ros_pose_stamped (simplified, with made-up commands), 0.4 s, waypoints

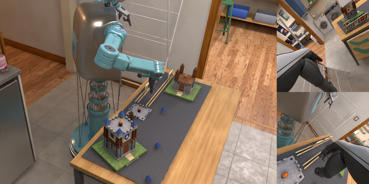R 225 -411 158, 0 1 -100, 44 90 1, 32, tips 15 23 124, 24 70 125, 7 70 125. L 288 392 234, 0 0 -100, -92 39 0, 64, tips 15 8 124, 15 -100 126, 6 -43 74. Base. Camera -339 -1626 1059, 30 76 -57, 94 -32 7
right_pose: {position: {x: 0.2254, y: -0.4106, z: 0.1581}, orientation: {x: -0.227, y: -0.974, z: -0.004, w: 0.000}}
right_gripper: {position: 0.0323}
right_thumb: {thumb_x: 0.0145, thumb_y: 0.0227, thumb_z: 0.1243}
right_index: {index_x: 0.0242, index_y: 0.0699, index_z: 0.1252}
right_middle: {middle_x: 0.0068, middle_y: 0.0701, middle_z: 0.1250}
left_pose: {position: {x: 0.2884, y: 0.3917, z: 0.2337}, orientation: {x: 0.552, y: -0.834, z: 0.000, w: 0.001}}
left_gripper: {position: 0.0642}
left_thumb: {thumb_x: 0.0146, thumb_y: 0.0078, thumb_z: 0.1243}
left_index: {index_x: 0.0148, index_y: -0.0995, index_z: 0.1256}
left_middle: {middle_x: 0.0060, middle_y: -0.0434, middle_z: 0.0743}
base: {forward: 0.0000, left: 0.0000, turn_left: 0.000}

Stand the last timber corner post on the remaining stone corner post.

right_pose: {position: {x: 0.0853, y: -0.4925, z: 0.1135}, orientation: {x: -0.121, y: -0.993, z: -0.002, w: 0.003}}
right_gripper: {position: 0.0322}
right_thumb: {thumb_x: 0.0147, thumb_y: 0.0228, thumb_z: 0.1243}
right_index: {index_x: 0.0242, index_y: 0.0698, index_z: 0.1252}
right_middle: {middle_x: 0.0068, middle_y: 0.0697, middle_z: 0.1250}
left_pose: {position: {x: 0.2883, y: 0.3916, z: 0.2338}, orientation: {x: 0.552, y: -0.834, z: 0.000, w: 0.001}}
left_gripper: {position: 0.0641}
left_thumb: {thumb_x: 0.0147, thumb_y: 0.0069, thumb_z: 0.1243}
left_index: {index_x: 0.0147, index_y: -0.1011, index_z: 0.1255}
left_middle: {middle_x: 0.0060, middle_y: -0.0434, middle_z: 0.0745}
